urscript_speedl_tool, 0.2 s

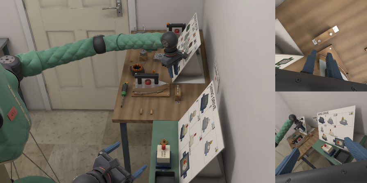R -69 834 758, 58 22 78, 73 27 -63, 110. L 144 1011 1503, 12 99 -1, -76 8 -65, 25. Base. Camera 1151, -3 60 80, 100 5 0

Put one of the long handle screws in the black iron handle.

speedl(in_tool([0.000, 0.000, 0.000, 0.00, 0.00, 0.00]), a=5) # right
rq_move(0) # right
speedl(in_tool([0.057, -0.037, 0.041, -0.27, -0.26, 0.43]), a=5) # left
rq_move(197) # left
set_base([0.000, 0.000, 0.00])
